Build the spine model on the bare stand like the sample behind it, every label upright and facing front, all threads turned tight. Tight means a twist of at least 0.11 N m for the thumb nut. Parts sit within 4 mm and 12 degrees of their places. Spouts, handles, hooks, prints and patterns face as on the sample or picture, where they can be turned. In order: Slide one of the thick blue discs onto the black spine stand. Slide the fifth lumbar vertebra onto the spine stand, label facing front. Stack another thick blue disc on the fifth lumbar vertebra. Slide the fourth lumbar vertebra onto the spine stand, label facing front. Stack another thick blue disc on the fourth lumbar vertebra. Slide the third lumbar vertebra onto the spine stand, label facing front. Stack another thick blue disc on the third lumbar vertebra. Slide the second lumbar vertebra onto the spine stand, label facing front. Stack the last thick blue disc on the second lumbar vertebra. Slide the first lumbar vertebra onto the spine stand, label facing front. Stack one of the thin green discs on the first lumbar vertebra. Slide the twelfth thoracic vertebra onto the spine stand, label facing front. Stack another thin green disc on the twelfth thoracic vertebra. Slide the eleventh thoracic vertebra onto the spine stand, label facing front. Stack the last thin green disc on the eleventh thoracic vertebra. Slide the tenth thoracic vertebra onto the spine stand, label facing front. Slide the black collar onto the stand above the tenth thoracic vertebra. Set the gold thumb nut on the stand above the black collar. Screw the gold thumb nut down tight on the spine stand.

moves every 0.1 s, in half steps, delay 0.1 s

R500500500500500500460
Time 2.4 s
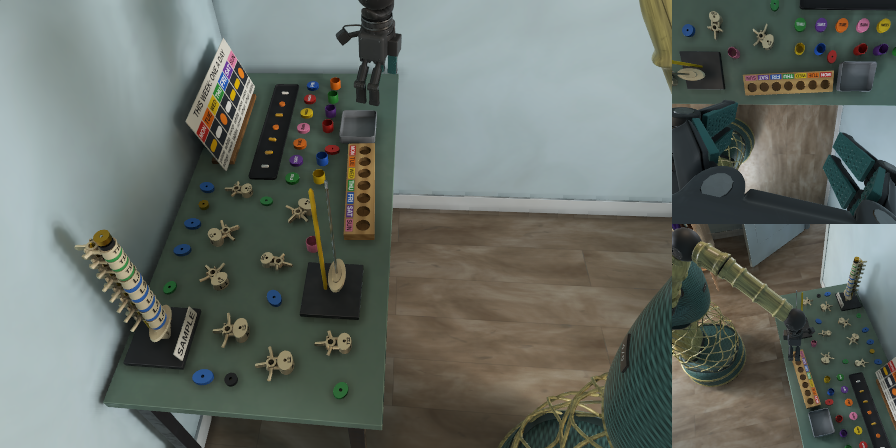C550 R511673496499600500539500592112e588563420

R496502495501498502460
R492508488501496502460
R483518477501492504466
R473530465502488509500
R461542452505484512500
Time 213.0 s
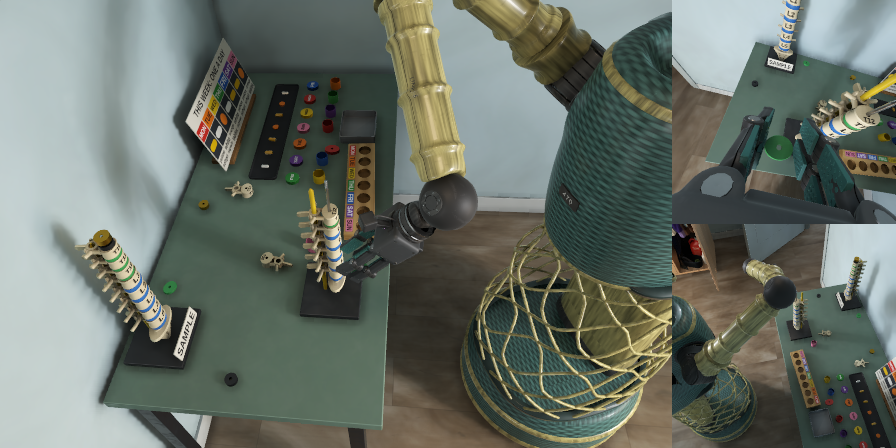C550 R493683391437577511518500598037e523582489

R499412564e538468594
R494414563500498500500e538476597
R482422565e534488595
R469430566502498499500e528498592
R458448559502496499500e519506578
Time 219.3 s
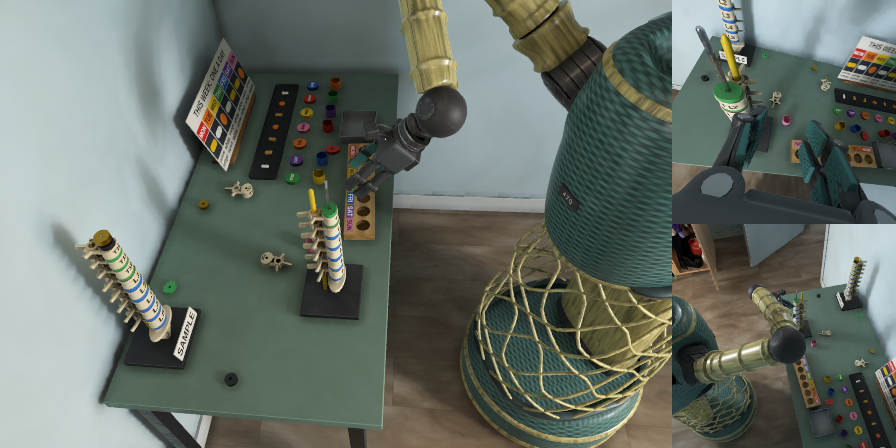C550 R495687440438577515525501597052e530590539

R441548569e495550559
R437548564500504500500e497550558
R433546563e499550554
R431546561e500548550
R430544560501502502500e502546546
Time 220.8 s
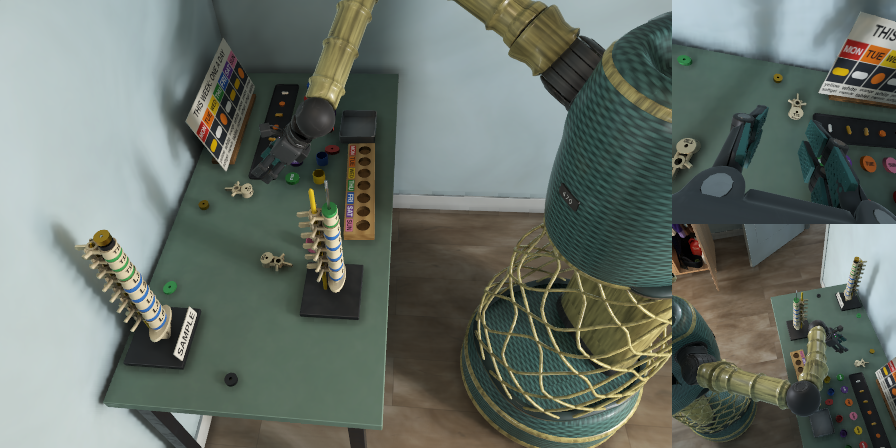C550 R436725491439577519530500595052e528623569

R428546554500502503500
R433550551e482534497
R443552544500502500500e482536497
R455550533500504500500
R468544522
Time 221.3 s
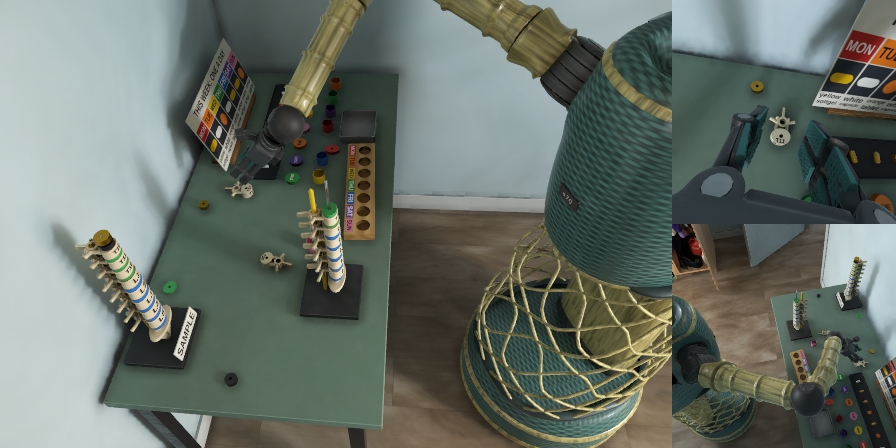C550 R419739504440577521533500595052e523632567

R482538510
R494528505
R498516501
hold
R500500497
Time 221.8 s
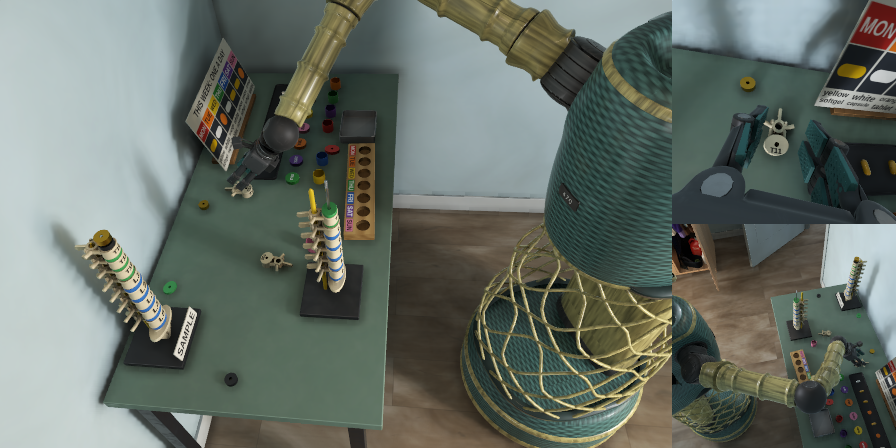C550 R417746506439577521533500594052e521635566

hold
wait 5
R500506500500502500500
R496516501
R493528501
R493536501
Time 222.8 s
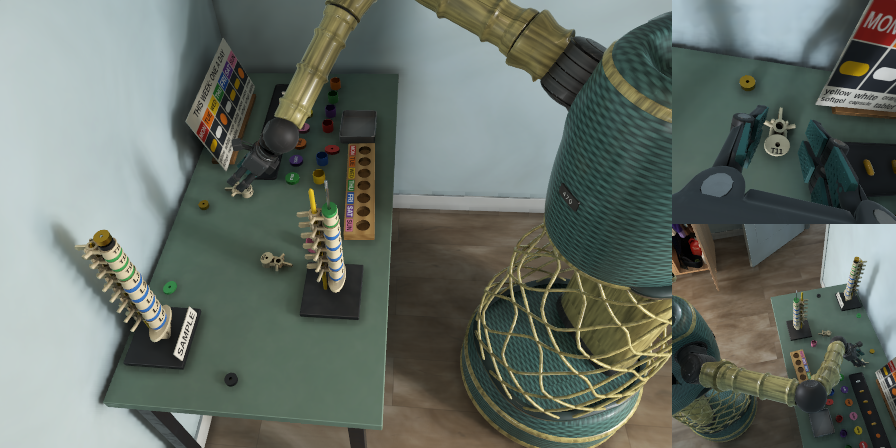C550 R416748506440577521534500594052e519636564

R496536501500502500500
R496530501
R497518500
R500506500
hold
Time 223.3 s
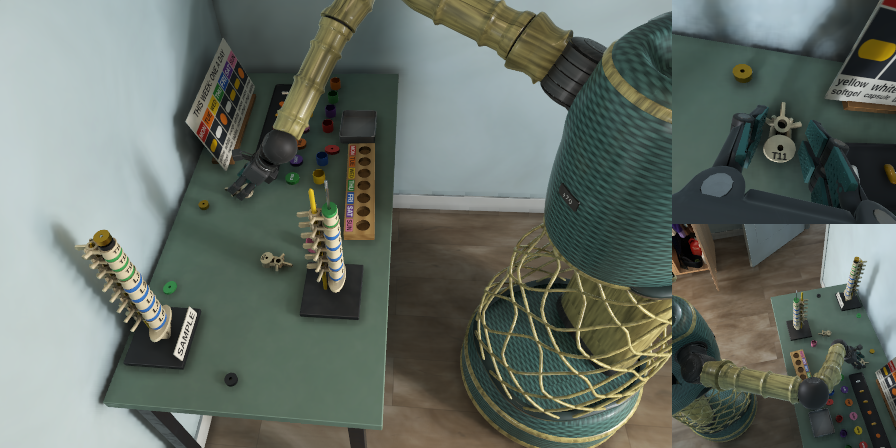C550 R414756507440577522534500594052e517639562

R502500499
hold
hold
R502498499500500500476
hold
hold
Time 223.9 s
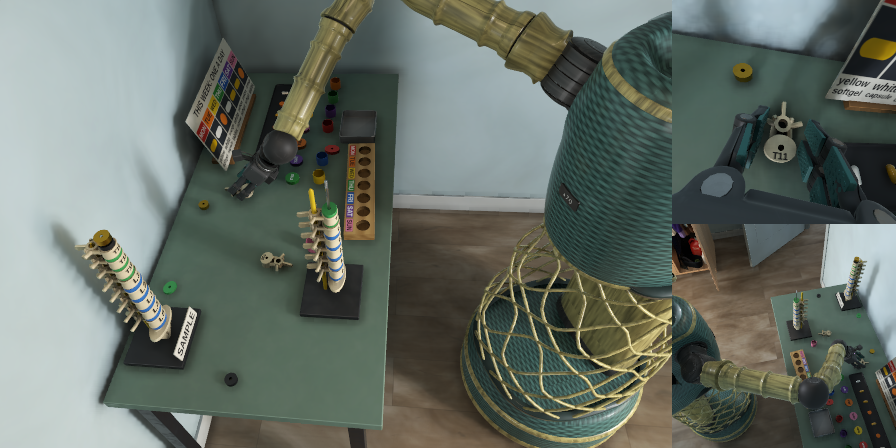C550 R415756507440577522534500594039e517640562

hold
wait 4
R500498500
R500490500
R502480499
R502460499
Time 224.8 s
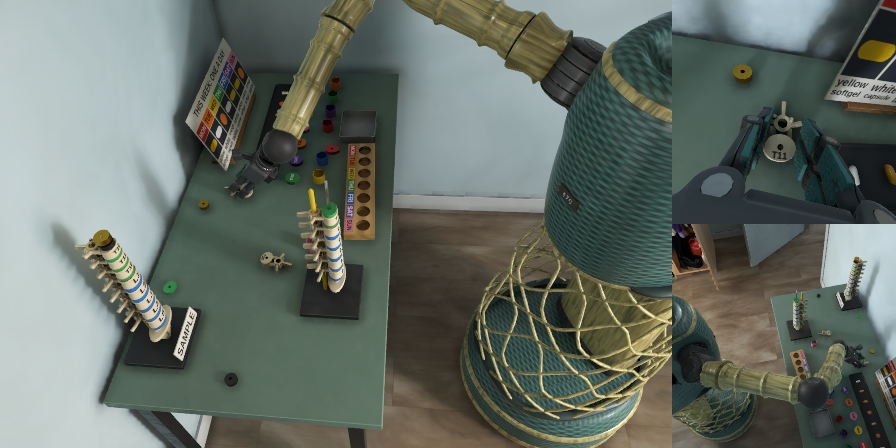C550 R415755507440577522534500594038e517639562

R503440495501500502500e520478517
R517424477e522466513
R532418460e520456504
R538416446500498500500e517454499
R543420440e515458495
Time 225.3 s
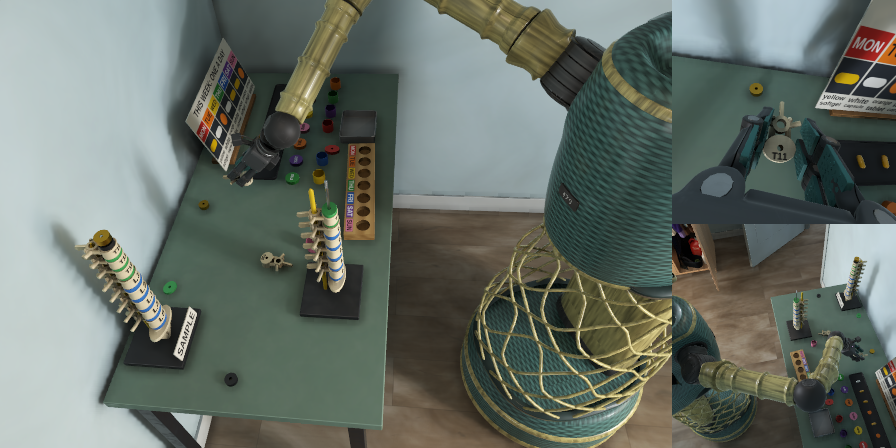C550 R420735499439576521533500594038e523629565

R546422437e511458491
R546426437502498499500e508456485
R546426434e507454481
R549426434500498500500e509458482
R549426434500498500500e509458479
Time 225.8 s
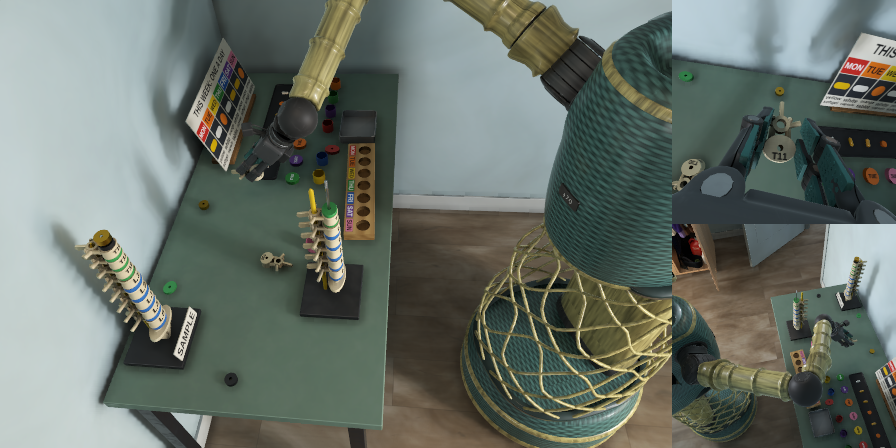C550 R433714482439576520532500595038e526617562

R548424433500498500500e508454475
R545426433500496500500e508454472
R545426433e507452471
R548426433502496499500e507452468
R546426434e508452467
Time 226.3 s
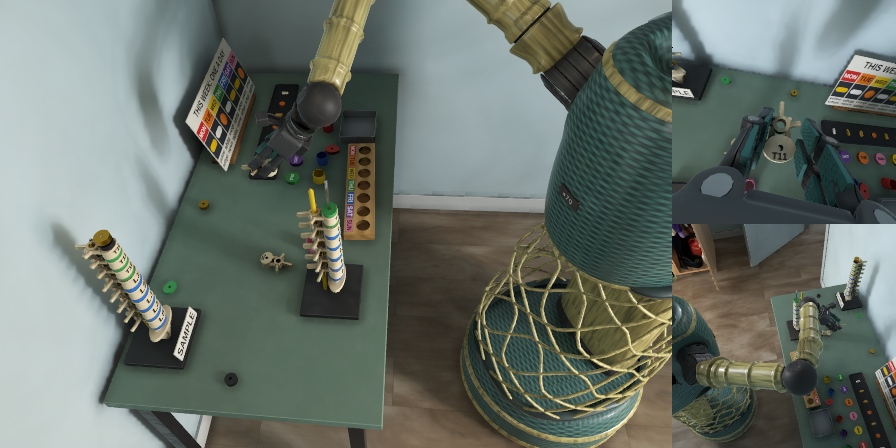C550 R446694464438576519529500596038e528604554

R546426434500498500500e510454465
R546428434500496500500e511454464
R545430433e512454461
R547430431500498500500e512454458
R548432430500496500500e512454456
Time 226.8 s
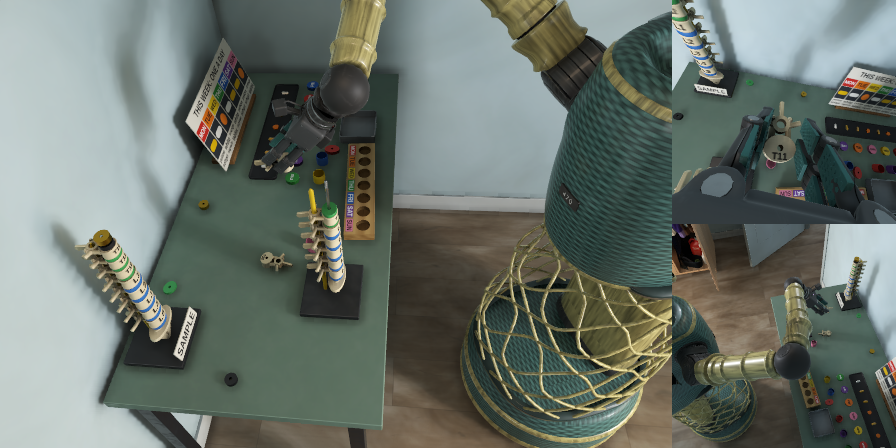C550 R459674446438576517526500597038e531592544

R550434429e512454453
R551440430e511456448
R550448429e513458447
R546456434e511464448
R541466444e508470454
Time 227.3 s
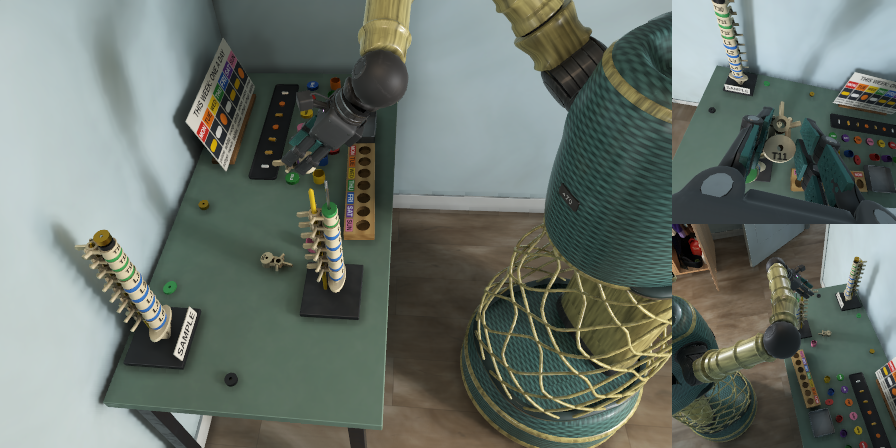C550 R473658426437576516525500597038e535580529

R533476456e506478464
R524486466
R514492480
R507496489
R503498497
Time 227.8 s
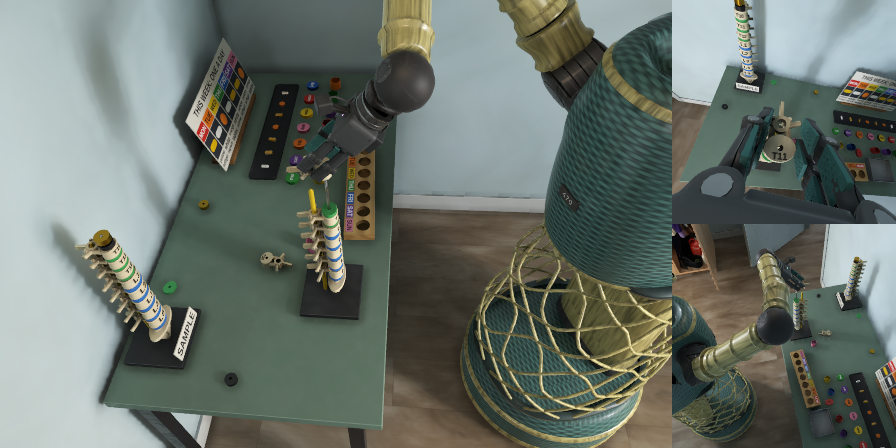C550 R479654418437576516525500597038e536576522

hold
hold
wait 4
R502506499500502500500
R500512500500504500500
R500520500500504500500
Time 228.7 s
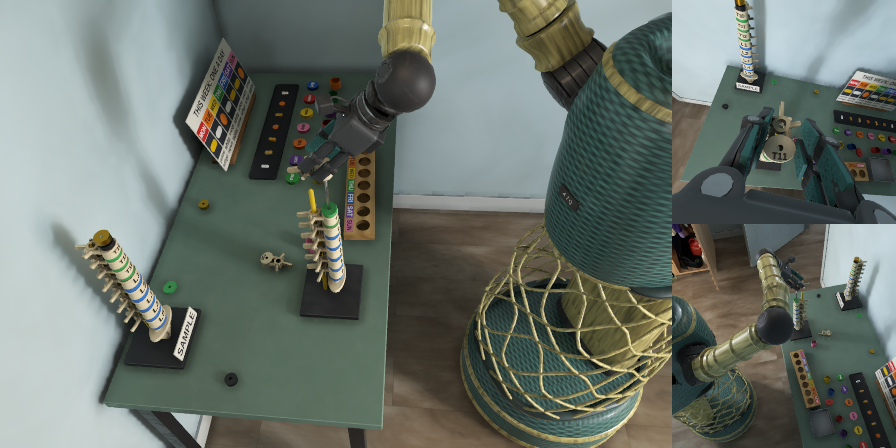C550 R479655419438576516526500597038e535576521

R500524500499504498500
R501522502
R500516500
R500510500e490506498
R500506500e492506499
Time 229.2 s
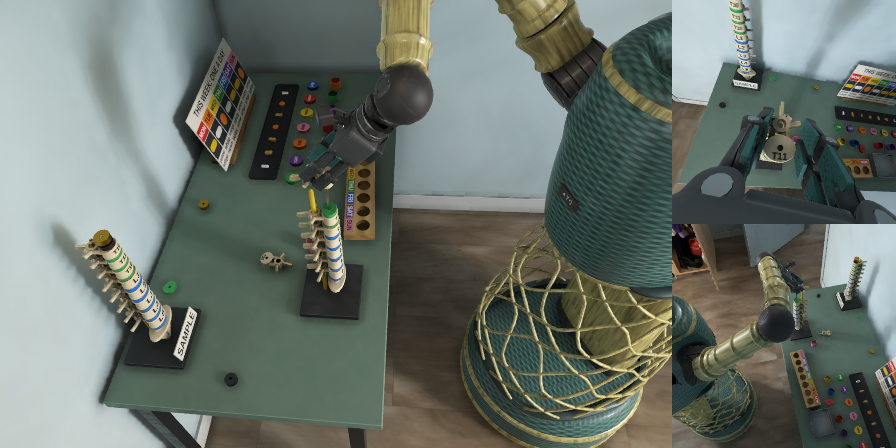C550 R479661419439577517528500596038e534577520

Re497502500
hold
hold
hold
R502506499
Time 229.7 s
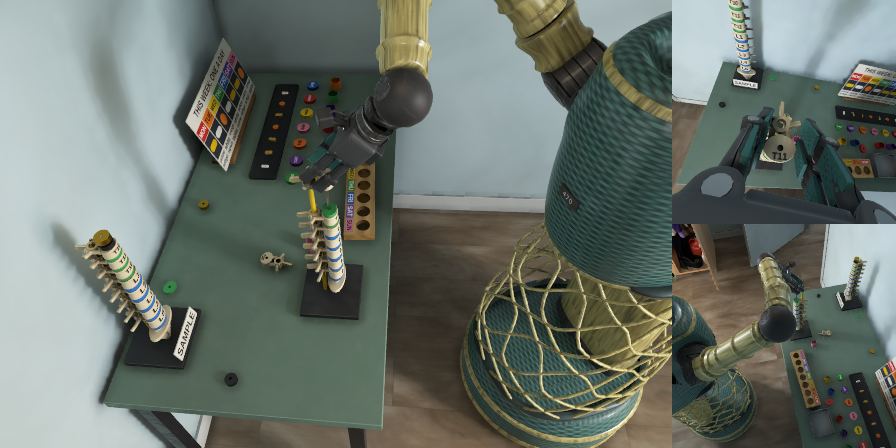C550 R479661419439577517528500596038e533577520

R502516499
R500532500
R500546500e481516490
R502554499e477520488
R500556500e477520485
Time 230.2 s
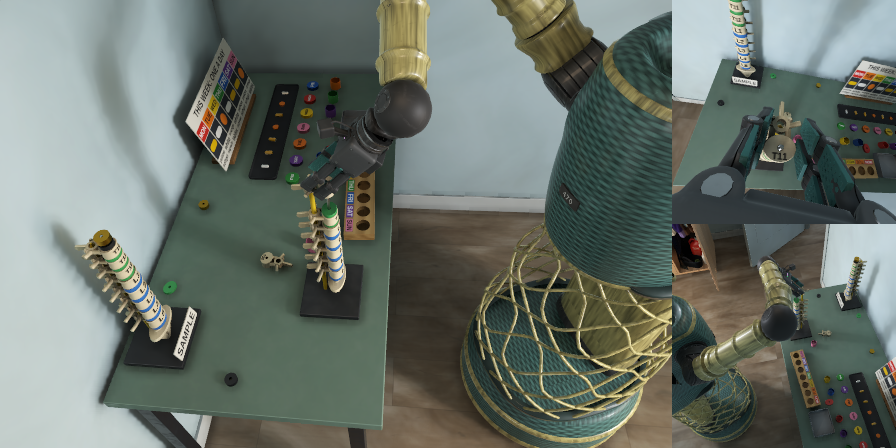C550 R479671419439577518528500596038e530580518

R500544500e484514487
R502532499e488510489
R503518500e492506494
R502508499e495504497
R500502500
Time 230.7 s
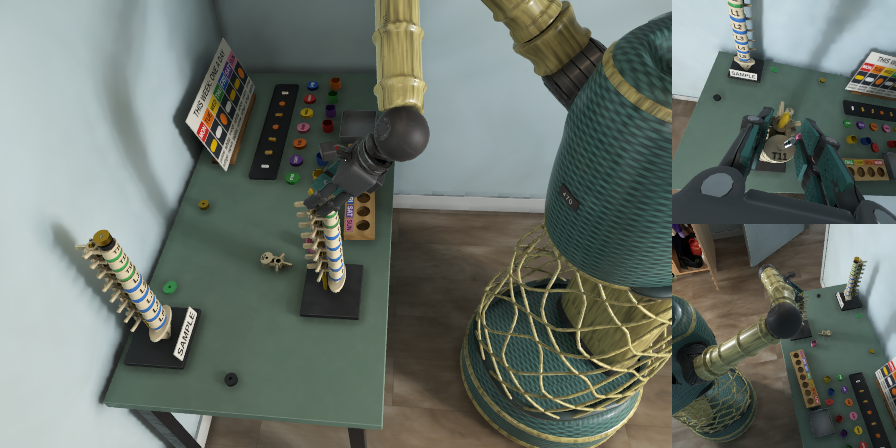C550 R479679419438577518528500596038e526582516

R500502500
hold
hold
R500502500500500500514
hold
hold
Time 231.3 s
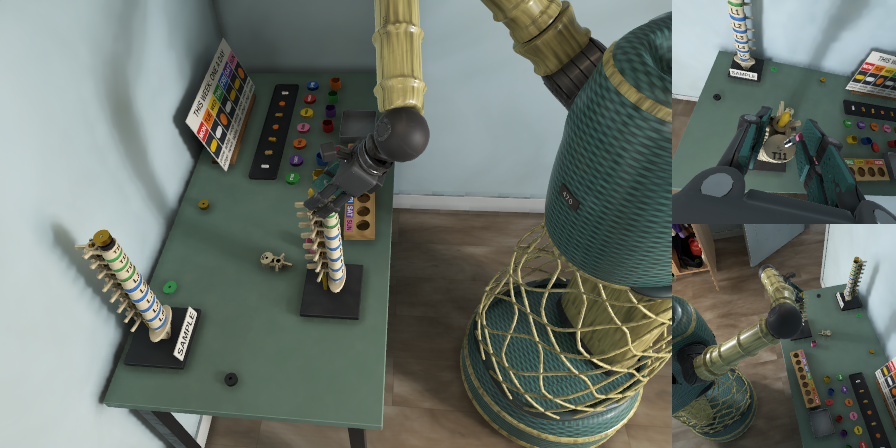C550 R479679419439577518528500596052e526582516

hold
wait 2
R506498498
R512496495
R526494491
R544490486
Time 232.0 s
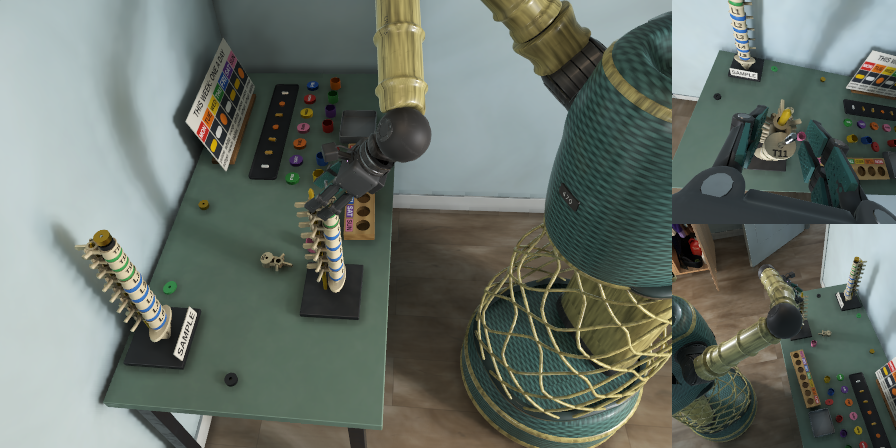C550 R481679418439577517528500596052e527581515

R555480485e517480486
R555472487502504499500e519480489
R533458496500506497500e521480500
R497438505499508498500e523482517
R459432514499510498500e516492525
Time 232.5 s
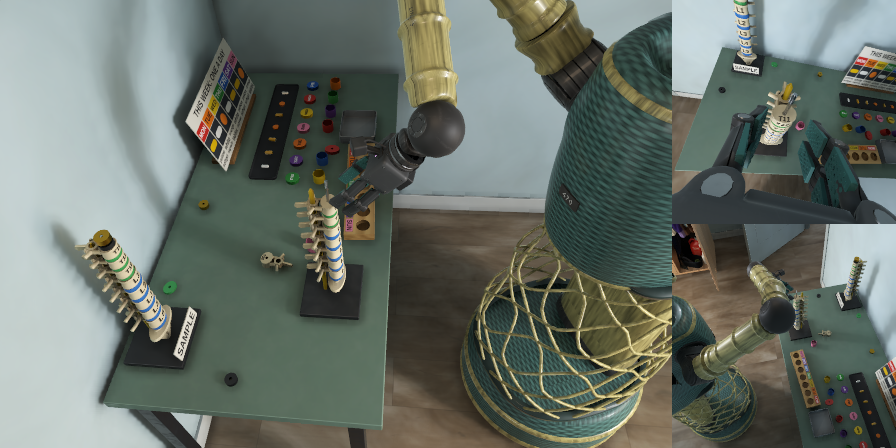C550 R492670416440577519530500595052e533575514

R428442514500508497500e503504519
R407464508502506499500e488514508
R399490502500506500500e476522494
R397510499e468526488
R397526499e463530481
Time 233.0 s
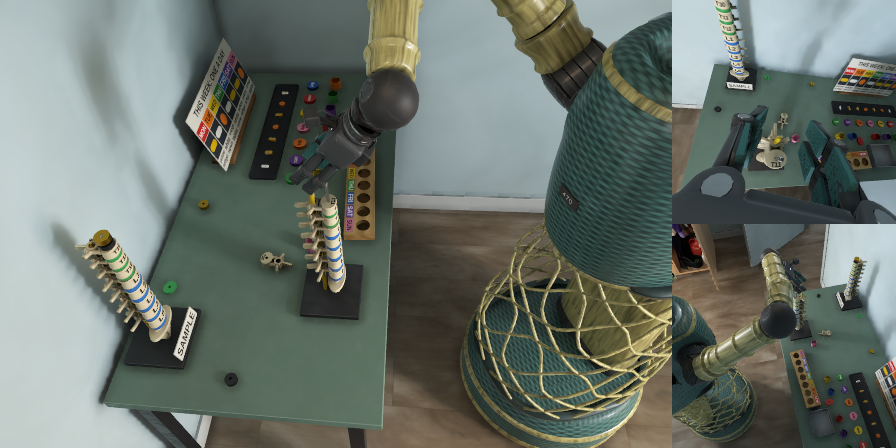C550 R470660418443579523537500593052e529580516

R398538500500502503500e461536478
R402546499e459540477
R405552500e459542477
R409556501e459542477
R412562502501500504500e459546474
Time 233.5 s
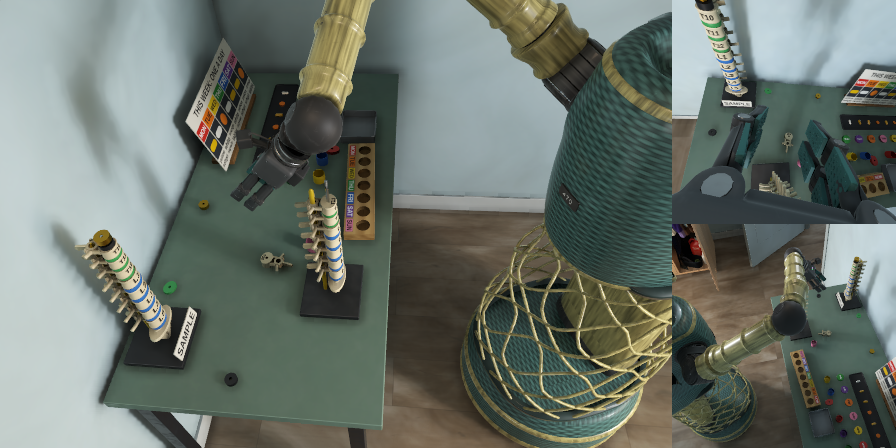C550 R442672419443578524539500592052e518591509

R415564502e459548474
R416568503e461550476
R417568505500500503500e462552474
R420572505e464554473
R423574505500502503500e465556472
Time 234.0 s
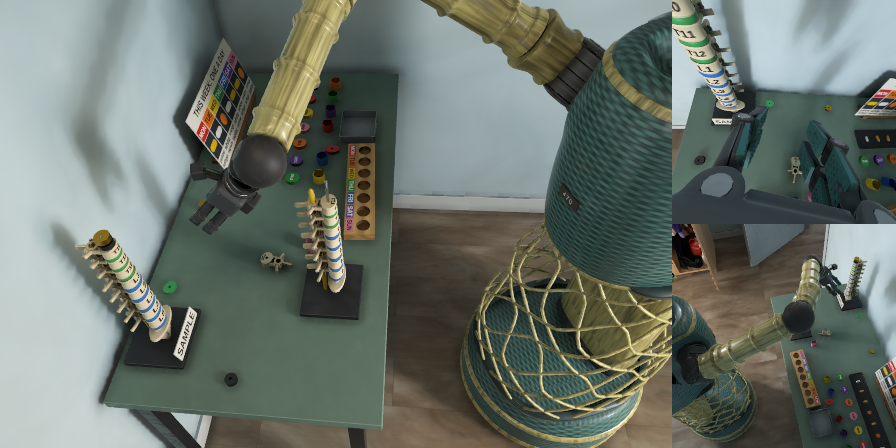C550 R419689420442577525540500592052e507605502

R424576507e465558472
R426578508e465562472
R428578508498500501500e468562472
R430582510498502501500e468568469
R431582509500502503500e470572468
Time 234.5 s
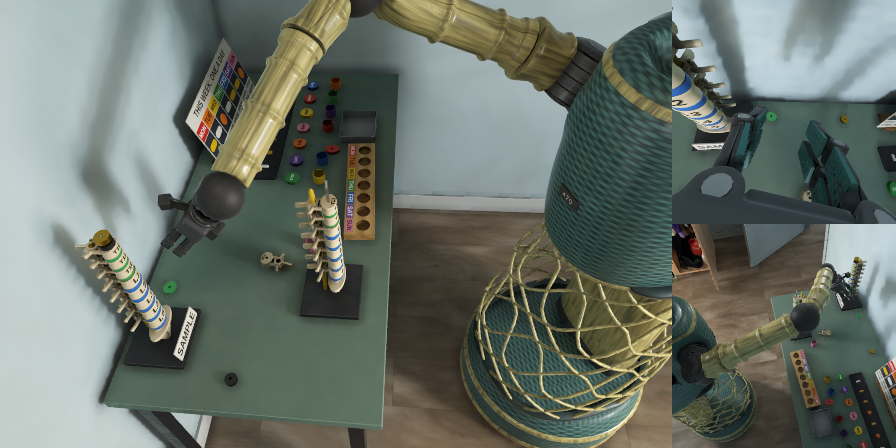C550 R398710422442577526542500591052e498622494

R433586510501502502500e473576468
R438586511501502502500e476576468
R442586512500502503500
R451582510500502503500
R462574508498502501500
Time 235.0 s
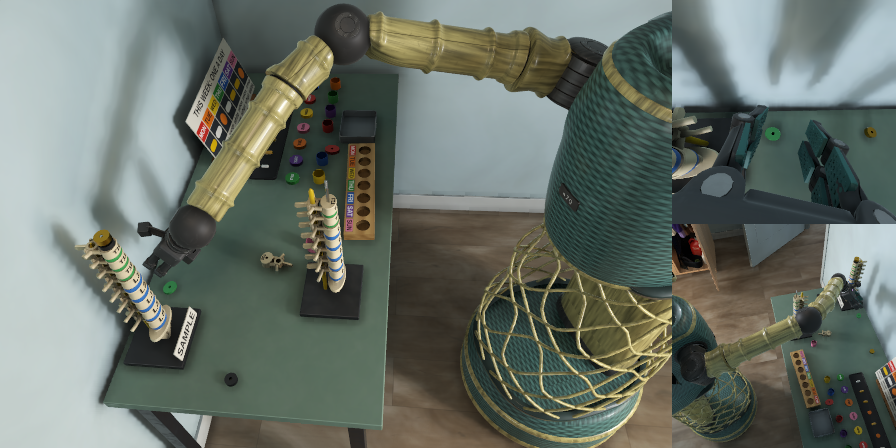C550 R380733426443577529545500590052e492642484

R474562506498502501500e489556481
R484548503501502502500e494544484
R493534501e497530490
R499518498e498514494
R502510499
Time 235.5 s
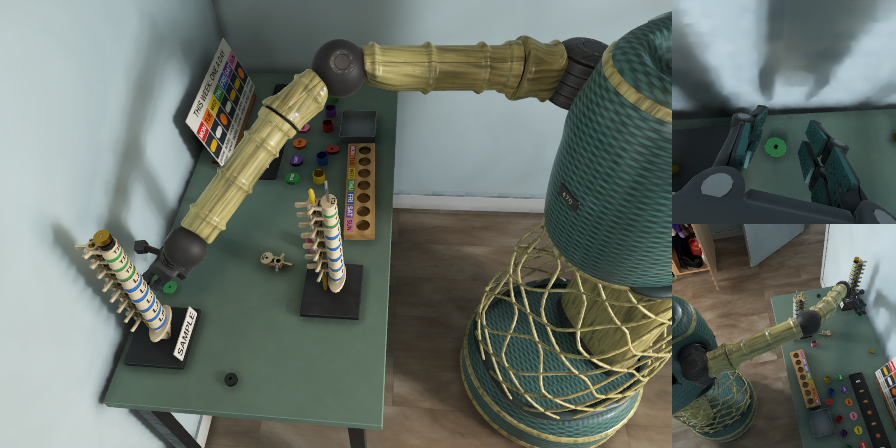C550 R374747428443577530546499589052e491652480

hold
hold
hold
hold
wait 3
R501504502500502500500
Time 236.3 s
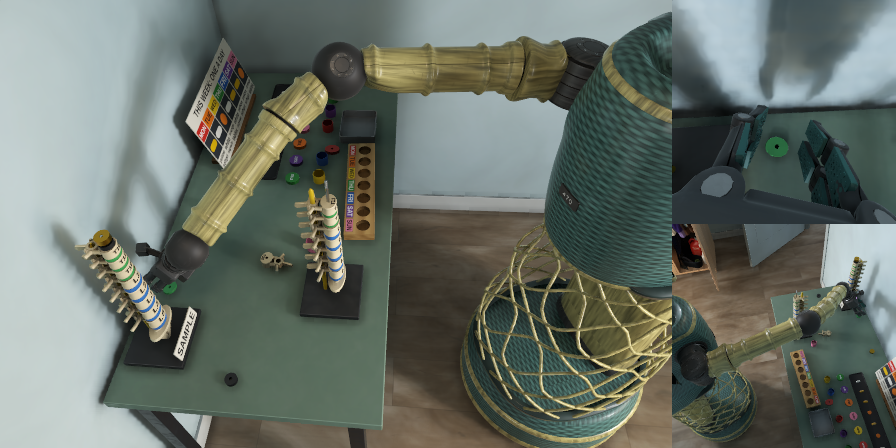C550 R375747427443576530546500589052e491652480

R500514503
R497526503500502500500
R496534501
R497532500498502501500
R498526501
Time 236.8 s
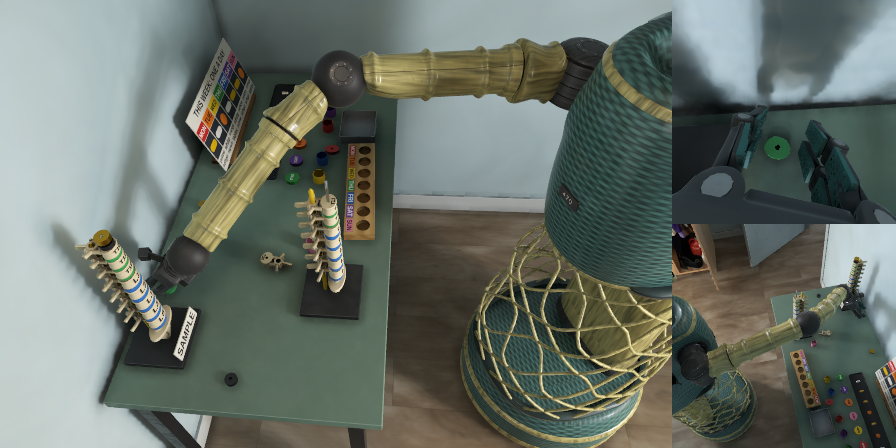C550 R374755428444577531548500588052e490657478

R498514501500500500500
R500506500
hold
R500500500
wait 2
R502500499500500500475
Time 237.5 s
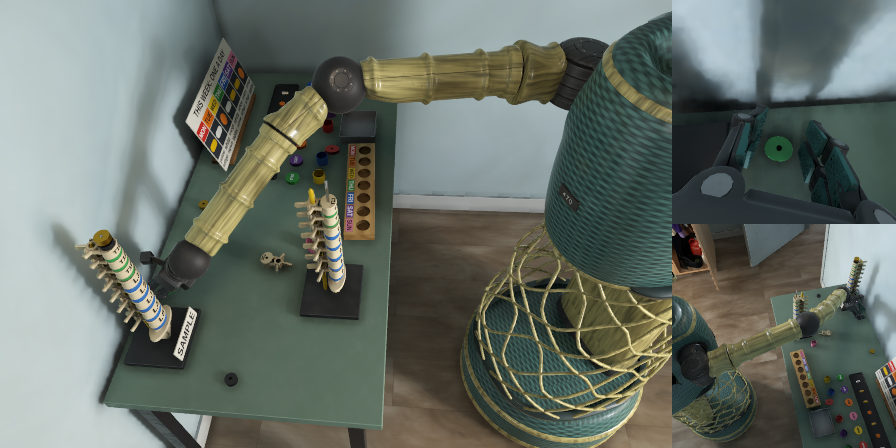C550 R373757428444577531548500588052e490659477

hold
hold
hold
R500498500
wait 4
R500490500
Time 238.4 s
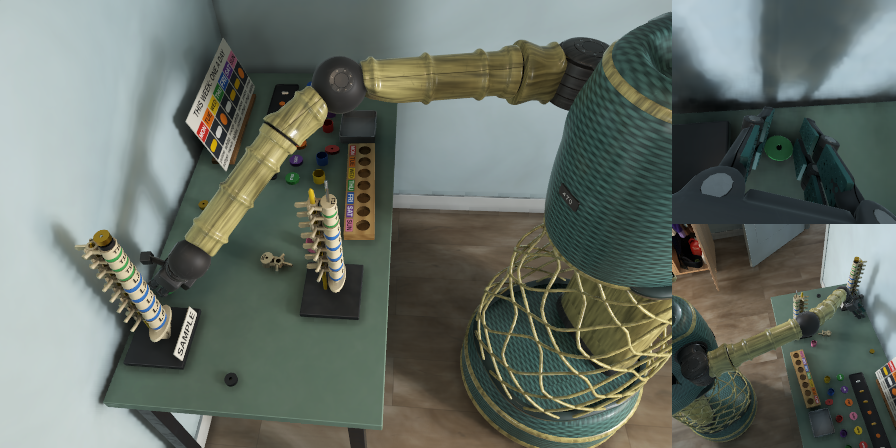C550 R373757428444577531548500588037e490659477

R500480500
R502458499e500480513
R506438500
R520420502500496500500
R538410504500494500500e512418548
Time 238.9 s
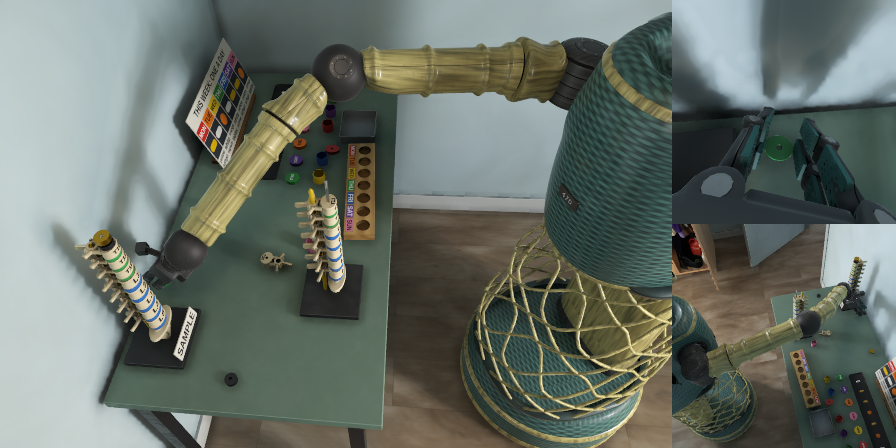C550 R375744428443576530547500588037e491649482

R552406506500494500500e517414557
R559408505502492499500e522414557
R564412504502492499500e525418555
R566412504500492497500e528422555
R568412503500492497500e531424552
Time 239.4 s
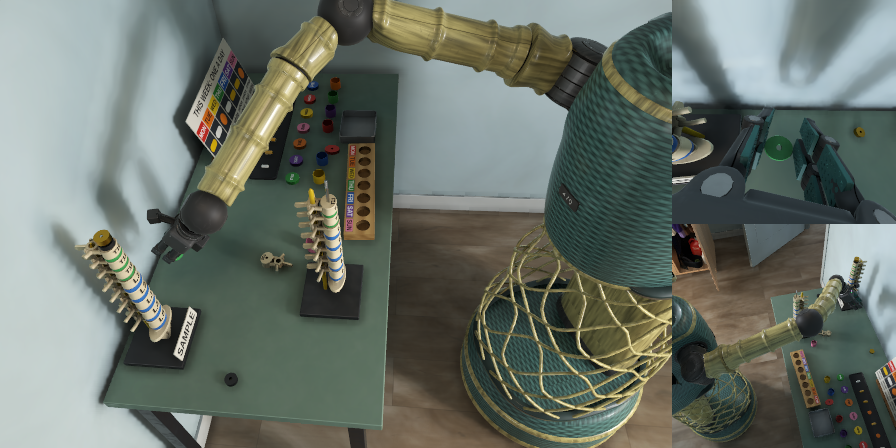C550 R391719430440576526540500592037e497625498

R569414501499492498500e534428550
R572418501500494500500e536434548
R575420502502494499500e538438544
R575420499500494497500e539442543
R575420499500492497500e541444542
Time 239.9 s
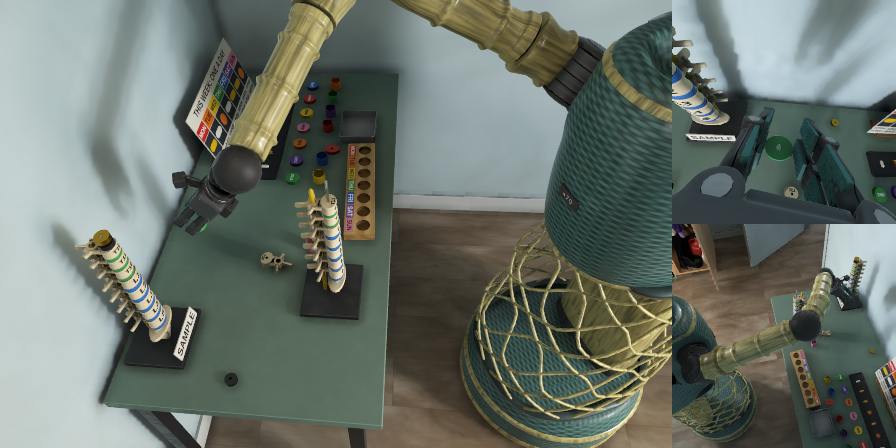C550 R412696430439576521533501594037e507607511

R576422496502492499500e541448539
R580424495502494499500e541450536
R583428492502494499500e541452533
R583430490502492499500e542456530
R585434488499492498500e543458529
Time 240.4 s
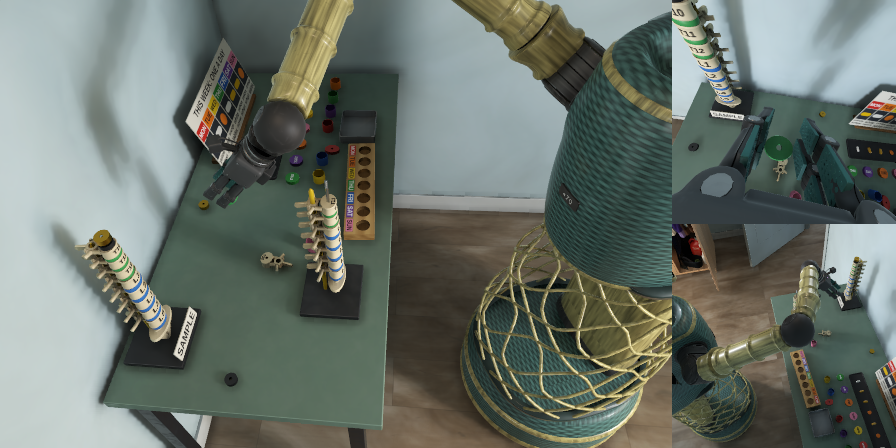C550 R434676429437576516525500597037e519593521

R589438487499494498500e542460525
R594442483502492499500e538462520
R595448479502492499500e537464516
R594456478500492497500e536466509
R593464476500492497500e534468506
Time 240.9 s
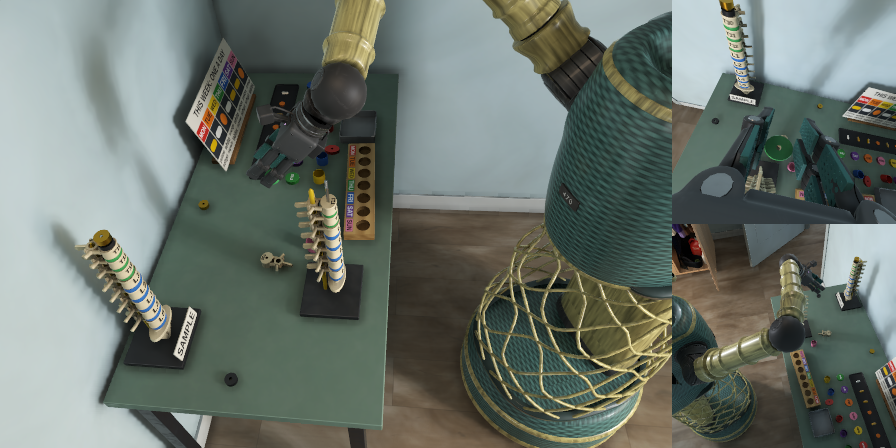C550 R459661424437576511518500598037e530583527

R584472475500494500500e527474501
R573480477500494500500e521478497
R558488482e517482496
R544492486500498497500e512488495
R525496492502498499500
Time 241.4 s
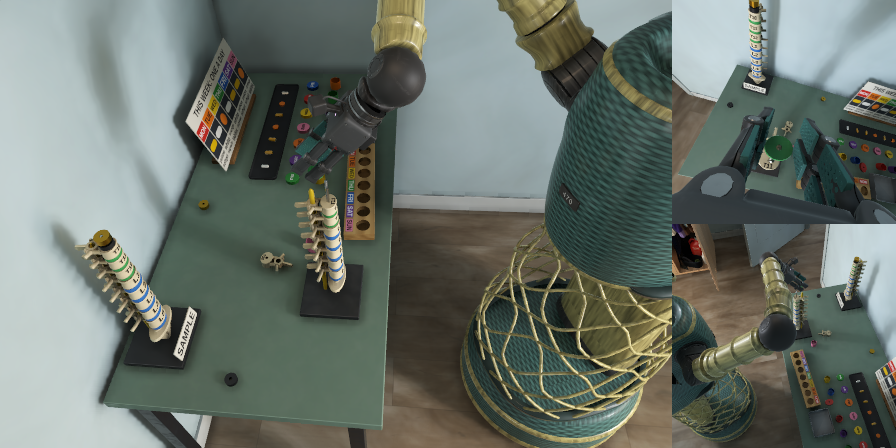C550 R478655419436577508513500599037e536577527

R512498495
R505500496
hold
hold
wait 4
R503506500497498500500
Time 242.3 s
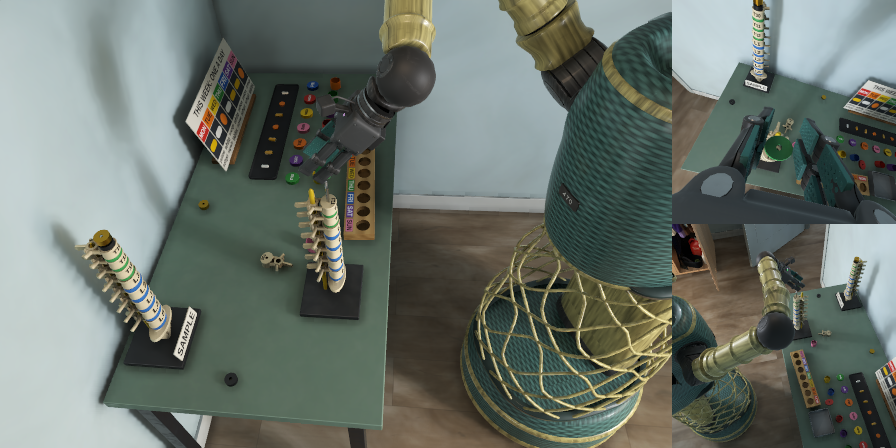C550 R479655418436577508513500599037e537576526

R504512502497496500500
R503520503
R500522500
R500520497
R502514499
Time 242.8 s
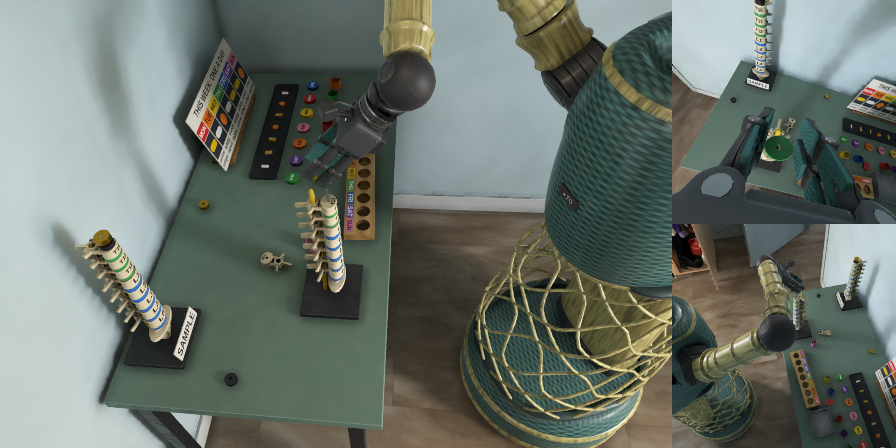C550 R479660419436577506511501599037e535578527

R503510500
Re493508504
R499502498
hold
hold
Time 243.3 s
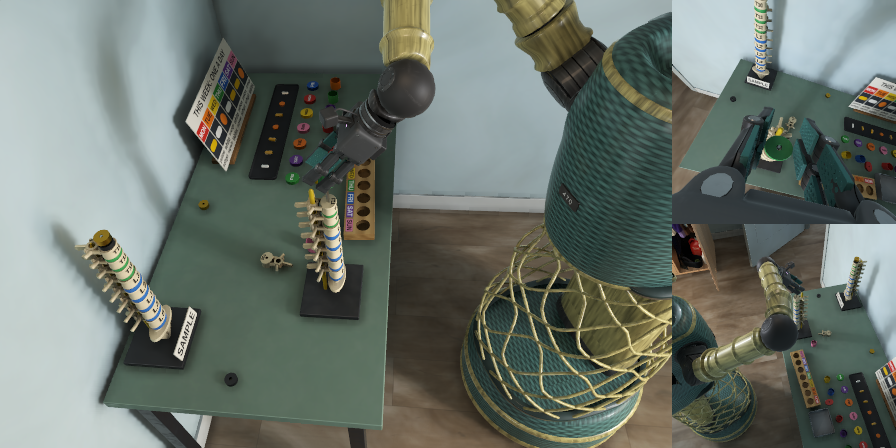C550 R479662419436577506511501599037e534579527

hold
R502508499
R502520499
R500534500
R500544500
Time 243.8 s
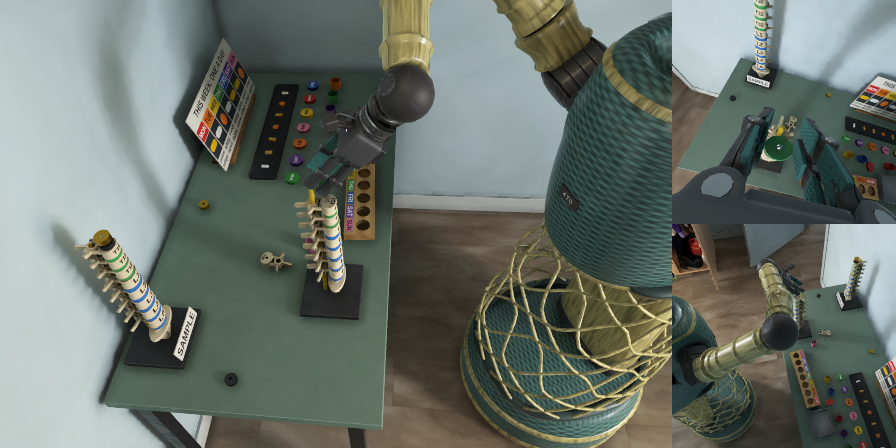C550 R480666418436577506511501599037e533580526

R500542500
R502534499e483514496
R502522499
R500512500
hold
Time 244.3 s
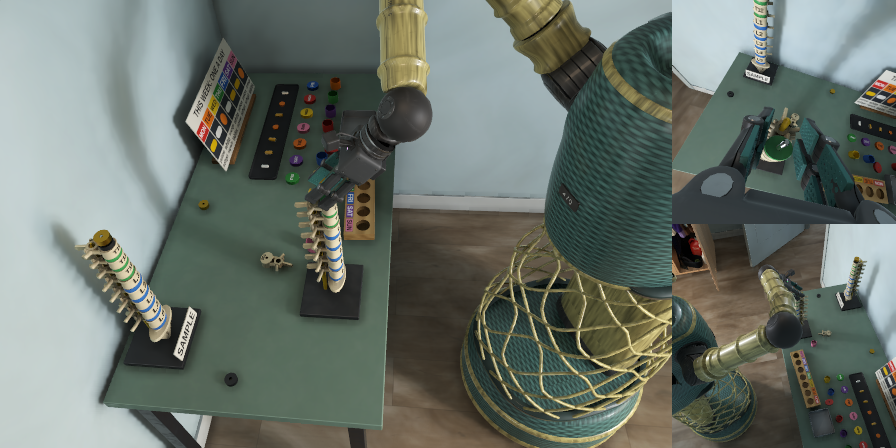C550 R479674419436577507511501599037e530582524

hold
hold
R500502500499500498513
hold
hold
hold
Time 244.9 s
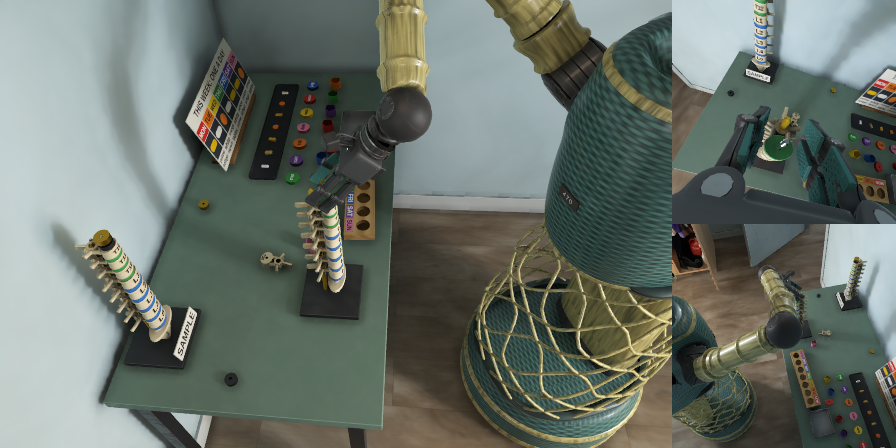C550 R479674419437577506511501599050e529582524

hold
hold
R502498499
R509498498
R519496497
R537490494
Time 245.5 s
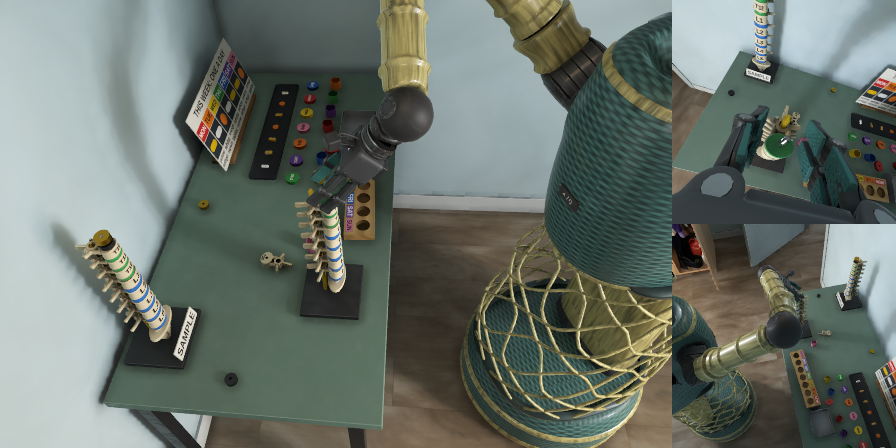C550 R481674418437577506511501599050e530582524

R553486494501498502500
R556486497500492500500e516488510
R548488501500486500500e512498526
R530492514499476498500e514512551
R515494521500468497500e512526576
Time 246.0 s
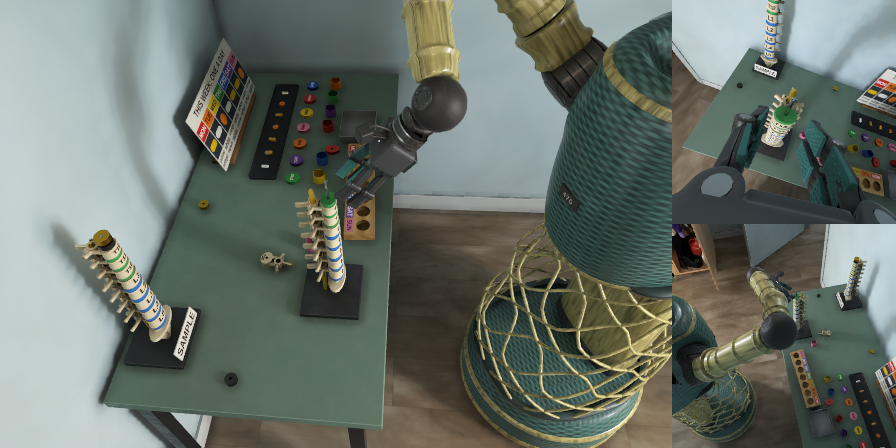C550 R494671419436577499500501600050e535579530

R505494527500466497500e510538589
R502496530500464497500e513544592
R501496528502464499500e515548592
R501494528500464500500
R499498527500464500500
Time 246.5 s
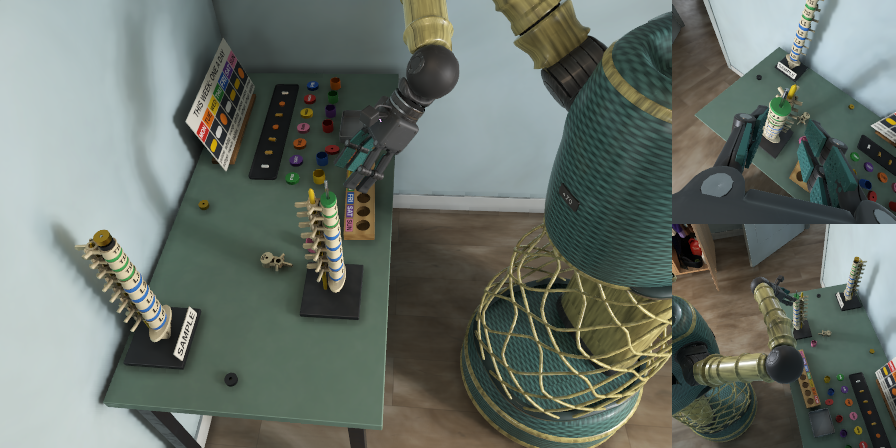C550 R495669426441578478466501594050e539592554

R496498527500464500500
R494500526500462497500
R494502526500462497500
R491504526500464500500
R490504525500464500500e513564555
